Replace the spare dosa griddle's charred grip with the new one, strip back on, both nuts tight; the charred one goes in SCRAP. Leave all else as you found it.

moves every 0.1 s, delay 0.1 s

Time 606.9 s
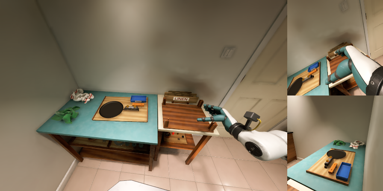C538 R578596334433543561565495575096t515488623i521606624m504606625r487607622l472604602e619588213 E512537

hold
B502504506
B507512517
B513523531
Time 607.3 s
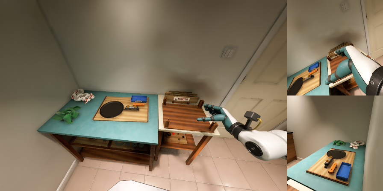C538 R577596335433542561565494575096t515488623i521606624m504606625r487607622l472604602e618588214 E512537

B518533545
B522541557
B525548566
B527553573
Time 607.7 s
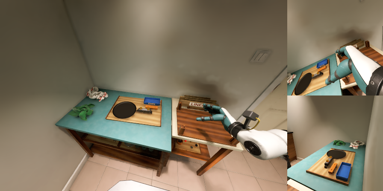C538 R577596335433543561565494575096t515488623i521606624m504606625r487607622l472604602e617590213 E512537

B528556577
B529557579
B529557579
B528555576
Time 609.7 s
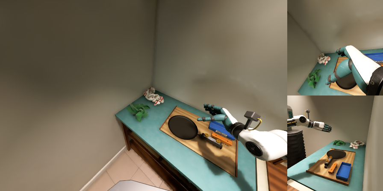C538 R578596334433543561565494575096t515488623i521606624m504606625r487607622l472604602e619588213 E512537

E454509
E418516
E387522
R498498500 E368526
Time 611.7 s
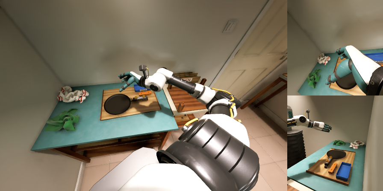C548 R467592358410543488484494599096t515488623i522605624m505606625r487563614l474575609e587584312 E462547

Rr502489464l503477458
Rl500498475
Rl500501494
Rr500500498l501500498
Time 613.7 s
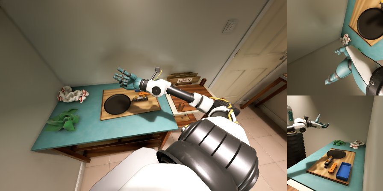C548 R469571356421441516453576545096t515488623i524605624m506606625r490540566l479539560e587593305 E462547

R516496516449504534500
R518502518449505535500
R519507520448505536500e499515486
R520513521449506535500e500512487
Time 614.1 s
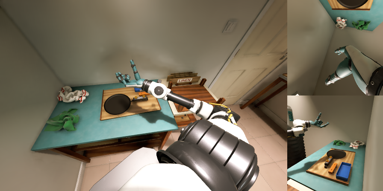C548 R478572365453439563421561499096t515488623i524605624m506606625r490540566l479539560e588597300 E462547

R520519520450506536500e500512486
R521525518450507536500e499513485
R520529516452508536500e500512485
R519532513454508534500e500510486
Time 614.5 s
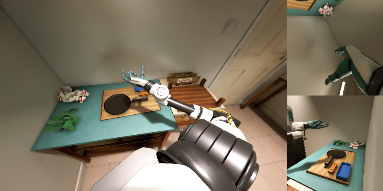C548 R487581373478471593403516482096t515488623i524605624m506606625r490540566l479539560e588600296 E462547

R518534510457509533500e500509486
R517536507458510532500e501509486
R516536504461511531500
R515535502464512529500
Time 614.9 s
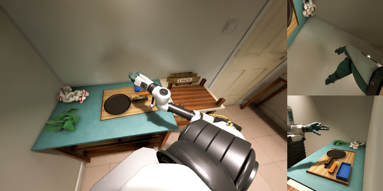C548 R495597377492521597406466500096t515488623i524605624m506606625r490540566l479539560e588604291 E462547

R513533500468512526500
R511531498471511524500
R509528496474511521500
R508525496477510518500
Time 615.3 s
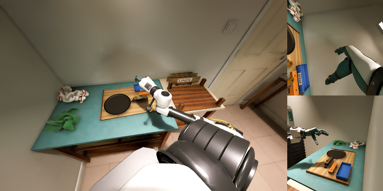C548 R501611376491557582425442532096t515488623i524605624m506606625r490540566l479539560e588606286 E462547

R506521495480509516500
R505517496484507513500
R503513496488506510500
R502509497492505506500
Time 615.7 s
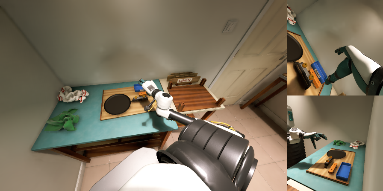C548 R504621374486574565443440556096t515488623i524605624m506606625r490540566l479539560e589607283 E462547

R500505498495503503500
hold
hold
R498499500500500500500
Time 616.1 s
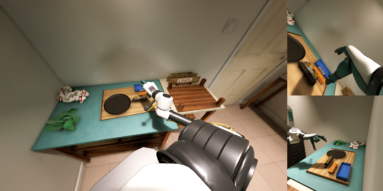C548 R504622373485577562447440560096t515488623i524605624m506606625r490540566l479539560e589608282 E462547

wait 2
R498500501499502501500t500511501i500485501m500488500
R498501502497505503500
R497502503495508505500t500513501i500487500m500488500
R496503503493510506500t500512500i500490500m500488500
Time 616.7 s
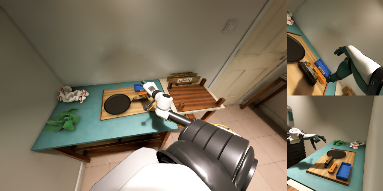C548 R504623374485578561451441564081t515498624i524591626m506596625r490540566l479539560e585612280 E462547

R496505504491513507500t500513500i500488500m500488500
R497507505490515508500t500512500i500488500m500488500
R497507505490516509500t500511500i500488500m500488500
R497507506490516508500t500511500i500495500m501489500
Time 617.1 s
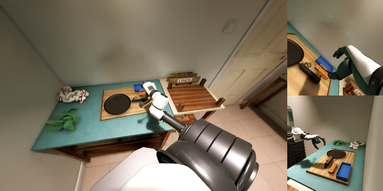C548 R504626375487583554469445577053t515512624i524578625m506582625r490540566l479539560e571623277 E462547

R497507506490517508500i500496500m501495500
R497507506490517507500t500502500m500496500
R497507505490518507500m500499500
R497507505490518506500t500507499i499494499m500494499r500500498l500500499
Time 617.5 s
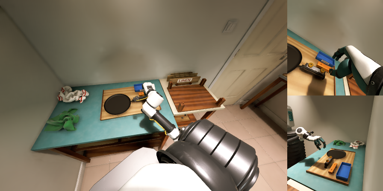C548 R503629377489588545493454588038t515520624i524573626m506573625r490540566l479539560e555630277 E462547

R498507505490518506500t500501500i500499500m500499500r500501500l500499500
R498507506491518505500t500501500
R498507506491518505500r500500501
R497507505491518504500m500501500
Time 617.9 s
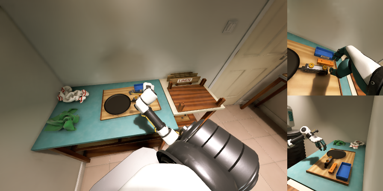C548 R503632379491592537515464592033t515522624i524571625m506571625r490541566l479539560e545632279 E462547

R497506505490518504500i500501500l500501500
R498506505491518503500
R498506505491519503500
R498507505491519502500
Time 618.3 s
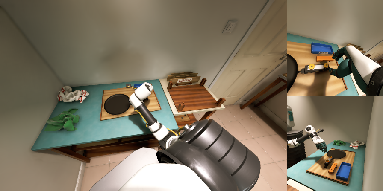C548 R502635381493596527538477589035t515522624i524572625m506572625r490540566l479539560e533632284 E462547

R498507505491519502500
R498507506491519501500
R498507505492520501500
R498507505492519501500
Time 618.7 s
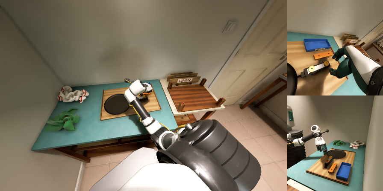C548 R502639383496598517561489579035t515522624i524572625m506572625r490540566l479539560e524629291 E462547

R498507505492519500500
R498506505492519500500
R498505504493517499500
R499504503494514499500
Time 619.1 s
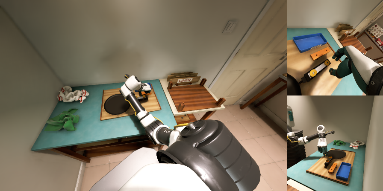C548 R502643385498600506581498559035t515522624i524572625m506572625r490540566l479539560e514622300 E462547

R499502502496510499500
R500501501497508499500
R500500500
hold
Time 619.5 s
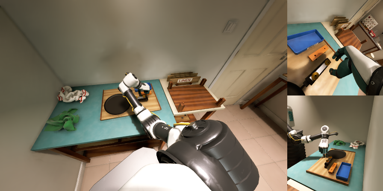C548 R501644386500600500588500548035t515522624i524572625m506572625r490540566l479539560e511619304 E462547

hold
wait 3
R499497498
hold
hold
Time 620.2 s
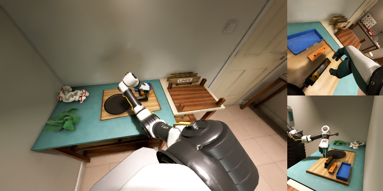C548 R501644386500600500588500547035t515522624i524572625m506572625r490540566l479539560e511619304 E462547

hold
R502499503500502500500t500502500i500499500m500499500
R504500507500505501500t500506499i500497499m500497499r500500499l500500499
R504502508500509500500t500501500i500499500m500499500r499500500l501500500
R503505506500513500500i500499500
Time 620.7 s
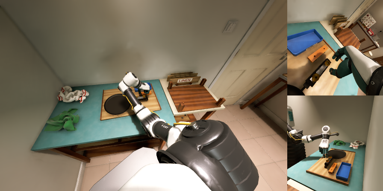C548 R502645388500600500590500544030t515525624i524570625m506570625r490540566l478539559e511617306 E462547

R501508502500517500500
R500508501500519500500
R500509499500521500500
R500509499500521500500r501500500
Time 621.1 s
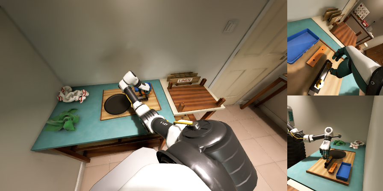C548 R503648389500600500597500523032t515523624i524570625m506571625r490540566l479539560e508613310 E462547

R500510498500521500500
R500509499500520500500
R500508499500519500500
R500506499501517500500
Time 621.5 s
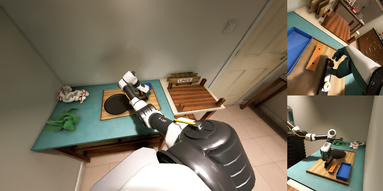C548 R503653389500600500600500495032t515523624i524570625m506571625r491540566l479539560e504607315 E462547

R500504498500512500500
R500502498500508500500
R500500498
hold
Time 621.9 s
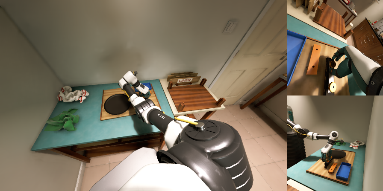C548 R503655389500600500598500480032t515523624i524570625m506571625r491540566l479539560e503603318 E462547

hold
Rt500505500i500495500m500495500
hold
Rt500505500i500495500m500495500
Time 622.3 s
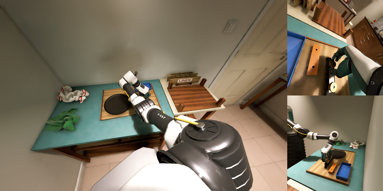C548 R503655389500600500598500480025t515526624i524567625m506567625r491540566l479539560e503603318 E462547

Rt500504500i500495500m500495500
Rt500503499i500499499m500499499
Rt501508498i499498499m500498499r500500498l500500498
Rt501514496i499496498m500496498r500500497
Rt502516495i499494498m500495498l500500497
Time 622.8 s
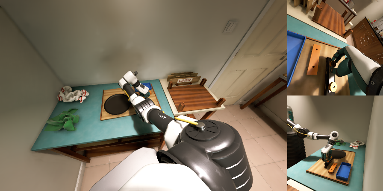C548 R503655389500600500598500480020t515528624i524564625m506564624r491540566l479539559e503603318 E462547

Rt502516495i499493498m500494498r500500497
Ri499493498r500500497l501500498
Rl501501498
Rr499500497l500501498
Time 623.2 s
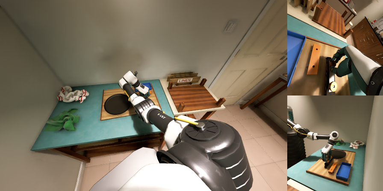C548 R503655389500600500598500480017t515530624i523563624m507562624r491540561l479540556e503603318 E462547

Rm499495498l500500498
R501498499500499500500r500500497l500500498
R501498499500488500500
R501498499501474500500r500501498l500501498
R501498498501457500500
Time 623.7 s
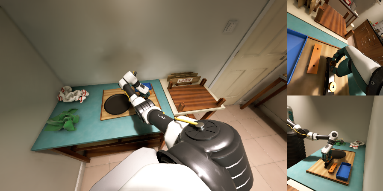C548 R503655389500600500600500494017t516530624i523563624m506562624r491540558l479540553e505607314 E462547

R500498499501446500500
R500498499500439500500t500515496r500501499l500501499
R500498499500437500500
R500498499501437500500
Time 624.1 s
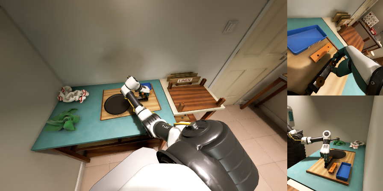C548 R503655389499600499577501564017t516530624i523563624m506562624r490541557l478542551e516622302 E462547

R500498499501437500500r499501499
R500498499501437500500
R499498499501438500500
R499498499501439501500
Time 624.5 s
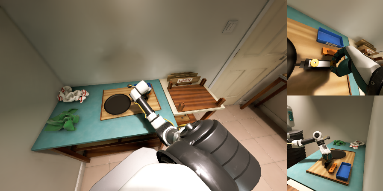C548 R503655390501600500506500600017t516531624i523563624m506562624r490542556l478542551e537627296 E462547

R499498499500439501500
R499498498500441501500t499514495r500501500
R499498498500443501500
R499498498500446501500
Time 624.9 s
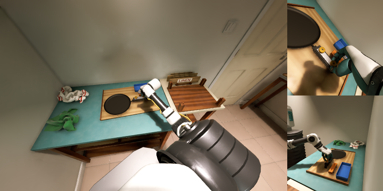C548 R502655389501600501434500575017t515531624i523563625m506563624r490543556l478542551e555619302 E462547

R499498499499447501500
R499498499499448501500
R499498499500447500500
R499498498500447500500
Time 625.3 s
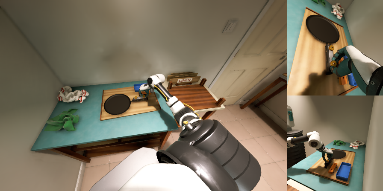C548 R502655389500600500403500525017t514531623i523563624m506563624r490543556l478542551e556613310 E462547

R499498498500451500500
R499498498500459501500t500511497i499494499
R499498497500473500500t500504499i500498499m500498499
R499498497500486500500t500499500i500501500m500501500
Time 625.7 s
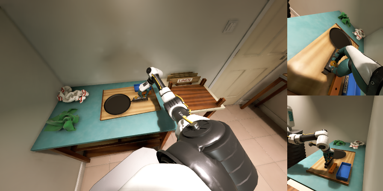C548 R502655389499600500407499463017t514530624i523563625m506562624r490543556l478542551e539604323 E462547

R499498497500497499500t500498500i500504500m500504500
R500498498500505499500t500497499i500506500m500506500
R500498499501516499500i500504500
R501497499501527500500
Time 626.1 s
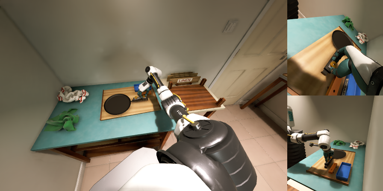C548 R502655389500600500407500463026t514526624i523567624m506567624r490543556l478542551e538603324 E462547

R502497499501540500500
R501497498500548500500t501499501i500501501m500501501r500499502l501498502
R500497498500552501500t501498501i500502501m500502501r500498506l500499503
R499497498500552501500m501502501r500499504l501498506
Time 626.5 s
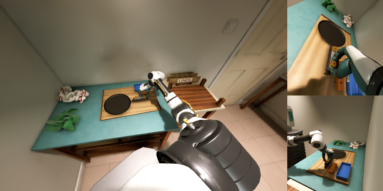C548 R502654389501600500403501523029t514524624i523569625m506569625r490541558l478540553e555611312 E462547

R499498499500553501500r500499503
R498499499500553500500i500501500r500500502l500500503
R499499499500554500500l500500502
R499499499500556500500r500500502l500500502
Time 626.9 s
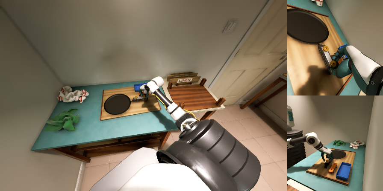C548 R502654389500600500440500580031t515524624i523570625m507570625r490541562l478540557e555620301 E462547

R500499499500558500500r500500502
R499499499500560500500r500500502
R499499499500562499500r500500502
R499500500499563499500
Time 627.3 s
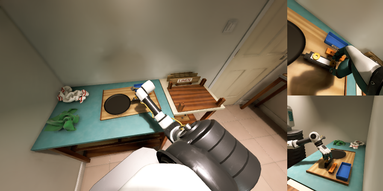C548 R502654389498600500503500600031t515524624i523570625m507570625r490541564l478540559e542626296 E462547

R499499500499563499500
R499499499499562499500r500499501
R499499498499562499500
R499499498499563499500
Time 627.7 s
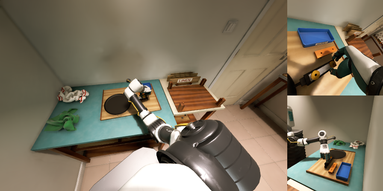C548 R503654390499600501581501558031t515524624i523570625m507570625r490540566l478540559e515622302 E462547

R500498499499562499500t500502500i500497500m500497500
R500498498499554499500i500499500m500499500
R500498498499543500500t500501500i500498500m500498500
R500498497499527500500t500503500i500498500m500498500
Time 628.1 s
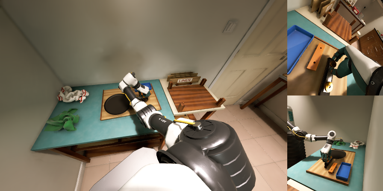C548 R503655389500600500600500490028t515525624i523568625m507569625r490540566l478540559e504607315 E462547

Rt500500501i500499500m500499500
R500498498500503500500t500504500i500498500m500498500
Rt500501500i500498500m500498500
Rt500505500i500496500m500495500
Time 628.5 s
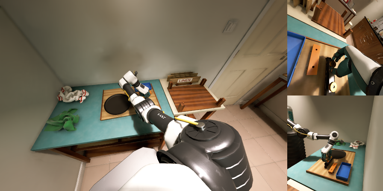C548 R503655389500600500598500479025t515527624i523567625m506567625r490540566l478540559e503603318 E462547

Rt500499500i500495500m500495500
Rt501505499i500499499m500499499r500500499
Rt501511497i499497499m500498498r500500497l501500498
Rt502517495i499495498m499496497
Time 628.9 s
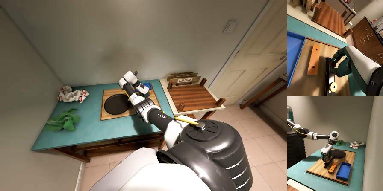C548 R503655389500600500598500479020t515528624i524563625m506563625r490540566l478540559e503603318 E462547

Rr500500497l501500497
Rt502516495i499493498m500494498r500500497
Rt502515496l500500498
Rr500500497l500500498
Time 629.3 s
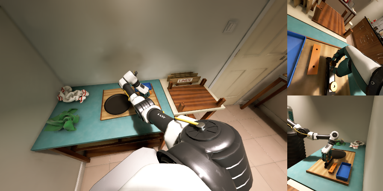C548 R503655389500600500598500479018t515530624i523563625m506562624r490540562l479540556e503603318 E462547

Rl500500498
Rr500501497l500501498
R501498498500495500500
R501498499500484500500r500501498l500501498
R501498499501469500500
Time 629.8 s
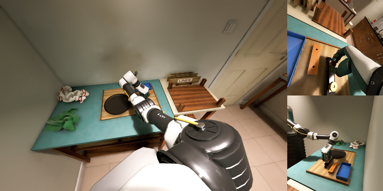C548 R503655389500600500599500483017t515530624i523563625m507562624r490540558l478541553e504605316 E462547

R500498499501453500500
R500498499501443500500t501516495r500501499l500501499
R500498499500438500500
R500498499501438500500
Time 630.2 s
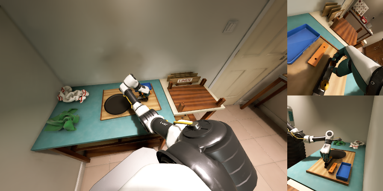C548 R503655389499600500590501543017t516530624i523563625m506562624r490541557l478541551e514620304 E462547

R500498499501437500500t500515495r499501499
R500498499501437500500
R499498499501437500500
R499498499501438500500
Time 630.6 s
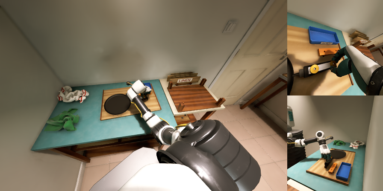C548 R503655390500600500530500595017t516530624i523563625m507562624r490542556l478542551e533627296 E462547

R499498498500439500500
R499498498500440501500
R499498498500442501500
R499498498500444501500t499514496r500501499
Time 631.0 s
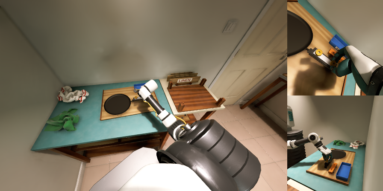C548 R502655389501600500461500592017t516531624i523564625m507563624r490542556l478542551e549623298 E462547

R498498498499446501500
R499498498499447501500
R499498498499448501500
R500498498500447500500
